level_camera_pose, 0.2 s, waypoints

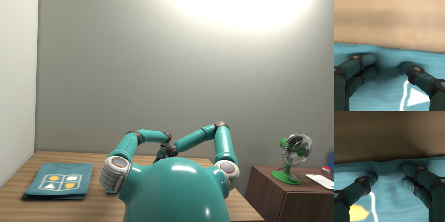R 85 649 1085, -1 100 -1, -99 -1 -15, 35, tips 0 -26 146, 12 26 147, -12 26 147. L 52 649 1314, 0 100 -1, 99 0 15, 36, tips 0 26 145, 12 -28 146, -12 -27 147. Base. Camera 669, 3 18 98, 99 -14 0
R521662521499600499401499485035t500500500i500500500m500500500 L513662579500600499599500515036t500500500i500500500m500500500 B500500500

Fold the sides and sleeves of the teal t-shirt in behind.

R522663521500600499401500485024t500506499i500494500m500495500 L514663579500600499599500514028t500495500i500504500m500505500
